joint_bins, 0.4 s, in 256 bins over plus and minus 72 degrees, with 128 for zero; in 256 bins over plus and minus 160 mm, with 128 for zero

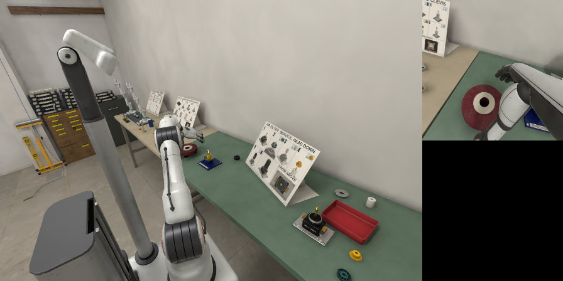R joints -72 49 57 -55 58 83, 407 781 94, 0 37 -93, 100 0 0, 136, tips 21 -31 165, 30 164 167, 5 165 167, -18 166 162, -40 163 134. Torso joints 461. Base. Camera -22 -403 715, 42 79 -44, 86 -51 -10

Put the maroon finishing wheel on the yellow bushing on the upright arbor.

128 130 127 128 128 129 255 128 128 128 128 128 128 128 128 128 128 128 128 128 128 128 128 128 128 128
